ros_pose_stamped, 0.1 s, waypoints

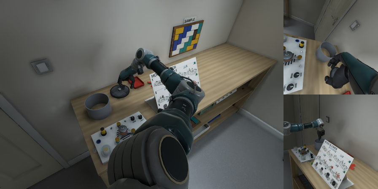R 225 -706 1101, -2 -1 -100, 100 9 -2, 32, tips 15 23 124, 24 70 125, 6 70 125, -10 41 66, -21 39 59. Base. Head -83 43. Camera 61 -88 1629, 9 -73 -68, -99 -12 0
pose: {position: {x: 0.2247, y: -0.7058, z: 1.1012}, orientation: {x: -0.675, y: -0.737, z: 0.008, w: 0.003}}
gripper: {position: 0.0319}
thumb: {thumb_x: 0.0148, thumb_y: 0.0234, thumb_z: 0.1240}
index: {index_x: 0.0238, index_y: 0.0703, index_z: 0.1255}
middle: {middle_x: 0.0062, middle_y: 0.0703, middle_z: 0.1253}
ring: {ring_x: -0.0101, ring_y: 0.0406, ring_z: 0.0661}
little: {little_x: -0.0211, little_y: 0.0394, little_z: 0.0594}
base: {forward: 0.0000, left: 0.0000, turn_left: 0.000}
head: {pan: -1.449, tilt: 0.747}

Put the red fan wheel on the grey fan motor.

pose: {position: {x: 0.2228, y: -0.7059, z: 1.1014}, orientation: {x: -0.670, y: -0.742, z: 0.005, w: 0.004}}
gripper: {position: 0.0313}
thumb: {thumb_x: 0.0141, thumb_y: 0.0230, thumb_z: 0.1234}
index: {index_x: 0.0238, index_y: 0.0686, index_z: 0.1254}
ring: {ring_x: -0.0102, ring_y: 0.0405, ring_z: 0.0658}
little: {little_x: -0.0216, little_y: 0.0394, little_z: 0.0589}
base: {forward: -0.0609, left: -0.0553, turn_left: 0.065}
head: {pan: -1.435, tilt: 0.745}
